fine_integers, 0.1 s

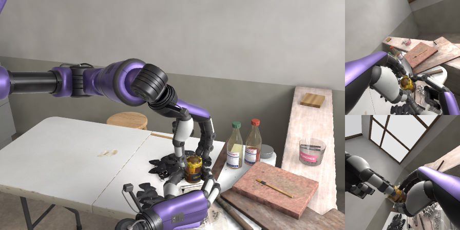R 741 139 170, 58 82 -1, 82 -58 2, 50, tips 27 43 217, 42 119 219, 11 119 219, -18 75 98, -39 73 89. L 746 146 239, 1 -4 -100, -93 -37 1, 71, tips 26 -33 218, 42 -130 219, 11 -130 219, -17 -71 114, -38 -70 103. Camera 220 -827 935, 38 81 -44, 90 -43 -2
74121,13878,17009,-16563,-8794,-16502,4982,2669,4265,21741,4169,11852,21946,1104,11883,21883,-1794,7505,9805,-3896,7307,8892,74569,14636,23863,25694,-17502,452,7086,2620,-3297,21754,4173,-13020,21944,1136,-12988,21901,-1726,-7073,11442,-3774,-6955,10252

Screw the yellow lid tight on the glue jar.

74131,13888,17055,-16550,-8793,-16511,3528,3018,7259,20953,3990,10257,21558,994,10363,21382,-1758,7498,9745,-3757,7308,8881,74352,14620,22852,25847,-17605,190,7079,2611,-3361,21710,4169,-13028,21941,1132,-12996,21896,-1728,-7073,11486,-3668,-6871,10370
